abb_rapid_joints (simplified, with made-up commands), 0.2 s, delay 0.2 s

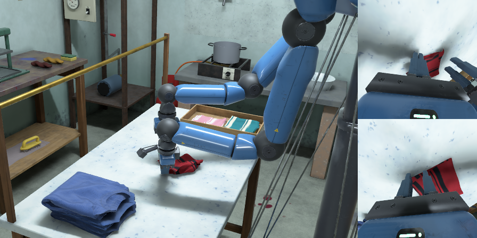R joints -33 32 60 3 -92 -90, 530 88 43, -3 4 -100, -84 -54 0, 29. L joints 12 1 97 24 -91 -156, 479 206 23, 19 -37 -91, 51 -75 42, 2. Torso joints 716. Base. Camera -33 1347 759, 35 -85 -39, -92 -40 5
T_ROB_R: MoveAbsJ [-32.8,32.3,59.5,3.0,-92.0,-89.6], v10, fine, tool0;
T_ROB_R: g_MoveTo 29.4;
T_ROB_L: MoveAbsJ [11.6,1.1,96.9,23.8,-90.6,-156.5], v10, fine, tool0;
T_ROB_L: g_MoveTo 1.5;
Set_torso [716.3];
Set_base [0.0,0.0,0.0];

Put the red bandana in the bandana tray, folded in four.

T_ROB_R: MoveAbsJ [-32.9,32.4,59.5,3.5,-92.0,-90.5], v20, fine, tool0;
T_ROB_R: g_MoveTo 26.5;
T_ROB_L: MoveAbsJ [11.6,1.1,96.9,23.9,-90.6,-156.5], v10, fine, tool0;
T_ROB_L: g_MoveTo 0.0;
Set_base [-0.1,-0.2,0.0];
